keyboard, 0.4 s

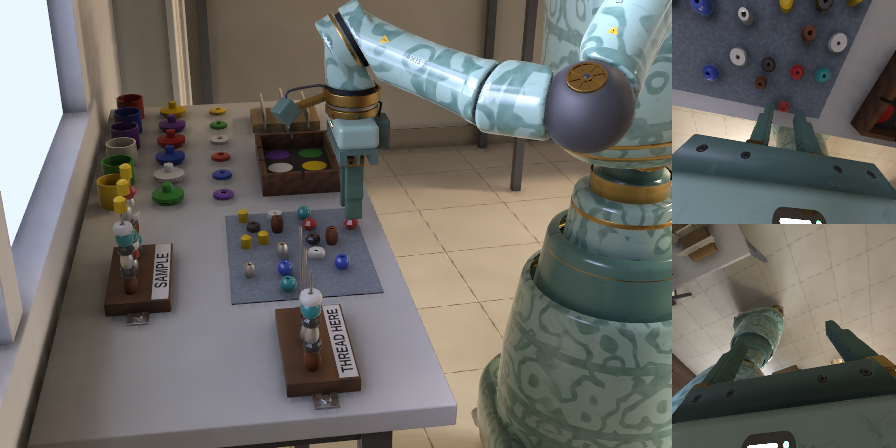R 129 243 1639, 0 100 0, -2 0 100, 110. L 16 482 1038, 0 100 0, -14 0 99, 28. Camera 520, 0 44 90, 100 1 0

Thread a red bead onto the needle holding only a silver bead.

L> a1 f19
